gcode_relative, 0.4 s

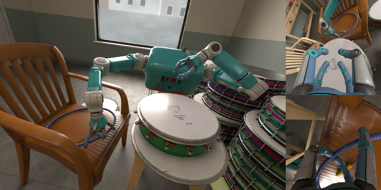R 680 -349 450, 7 13 -99, -52 -84 -14, 6, tips 0 -10 111, 80 0 120, 0 10 111, -82 0 119. L 477 -21 773, 40 -72 -57, -88 -47 -2, 37, tips 0 25 123, 25 0 123, 0 -25 123, -26 0 123. Camera 1123 -128 959, -88 -7 -46, -14 98 11

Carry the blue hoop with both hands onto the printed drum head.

T1 G91 G1 X-0.2 Y1.2 Z1.0 A0.0 B-0.1 C0.2 S0.0
T1 M100 (index) -1.4 0.0 0.7
T1 M100 (ring) 2.1 0.0 1.1
T2 G91 G1 X0.0 Y0.0 Z0.0 A0.0 B0.0 C0.0 S37.5
